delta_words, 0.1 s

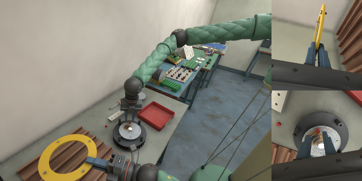R 18 556 584, -1 100 0, 100 1 9, 28. L -113 484 282, -97 1 22, 1 100 0, 7. Base. Camera 658, 5 53 84, 100 -9 0

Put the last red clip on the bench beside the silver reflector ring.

R right 4 down 1 near 1 tipaway 0 L up 1 tipleft 1 close 7
